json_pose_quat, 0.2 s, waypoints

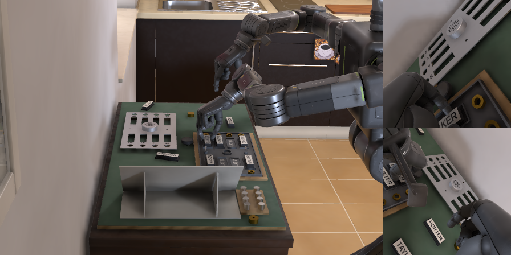R 407 -297 144, -1 0 -100, 90 43 0, 50, tips 15 2 124, 15 91 125, 6 44 74, -10 40 66, -21 39 60. L 483 -103 38, 6 18 -98, -100 -2 -6, 6, tips 15 -33 124, 15 -62 126, 7 -45 63, -10 -43 56, -22 -42 51. Base. Camera 607 1761 804, -4 -93 -37, -100 3 3
{"right": {"position": [0.407, -0.297, 0.144], "rotation": [0.003, -0.534, -0.846, 0.000], "gripper": 0.050, "thumb": [0.015, 0.002, 0.124], "index": [0.015, 0.091, 0.125], "middle": [0.006, 0.044, 0.074], "ring": [-0.010, 0.040, 0.066], "little": [-0.021, 0.039, 0.060]}, "left": {"position": [0.483, -0.103, 0.038], "rotation": [0.087, -0.712, 0.695, 0.043], "gripper": 0.006, "thumb": [0.015, -0.033, 0.124], "index": [0.015, -0.062, 0.126], "middle": [0.007, -0.045, 0.063], "ring": [-0.010, -0.043, 0.056], "little": [-0.022, -0.042, 0.051]}, "base": [0.000, 0.000, 0.000]}

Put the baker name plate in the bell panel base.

{"right": {"position": [0.406, -0.297, 0.145], "thumb": [0.015, 0.003, 0.124], "middle": [0.006, 0.043, 0.074]}, "left": {"position": [0.484, -0.104, 0.037], "rotation": [0.083, -0.711, 0.696, 0.056], "gripper": 0.000, "thumb": [0.016, -0.042, 0.121], "index": [0.017, -0.051, 0.122], "ring": [-0.010, -0.044, 0.056]}}
